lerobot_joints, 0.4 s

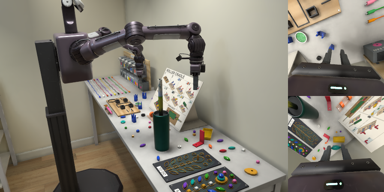R joints 116 39 -140 41 -84 37 -56, 576 -512 1089, 0 0 -100, 64 77 0, 33. L joints 101 32 -125 79 -63 14 113, 560 225 918, 0 0 -100, 43 90 0, 28. Torso joints 779. Base. Camera -103 -1484 1460, 35 88 -33, 92 -39 -5
{"right_j1.pos": 115.8, "right_j2.pos": 39.3, "right_j3.pos": -139.8, "right_j4.pos": 40.5, "right_j5.pos": -84.0, "right_j6.pos": 37.3, "right_j7.pos": -55.7, "right_grip.pos": 30, "left_j1.pos": 101.2, "left_j2.pos": 31.7, "left_j3.pos": -124.5, "left_j4.pos": 79.2, "left_j5.pos": -63.2, "left_j6.pos": 14.4, "left_j7.pos": 112.6, "left_grip.pos": 25, "t1.pos": 779.3, "forward.pos": 0.0, "left.pos": 0.0, "turn_left.pos": 0.0}

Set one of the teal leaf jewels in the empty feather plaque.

{"right_j1.pos": 124.5, "right_j2.pos": 55.4, "right_j3.pos": -141.2, "right_j4.pos": 51.7, "right_j5.pos": -84.7, "right_j6.pos": 27.9, "right_j7.pos": -60.1, "right_grip.pos": 0, "left_j1.pos": 101.2, "left_j2.pos": 31.6, "left_j3.pos": -124.6, "left_j4.pos": 79.0, "left_j5.pos": -63.2, "left_j6.pos": 14.5, "left_j7.pos": 112.5, "left_grip.pos": 25, "t1.pos": 779.2, "forward.pos": -0.1, "left.pos": 0.0, "turn_left.pos": 0.0}
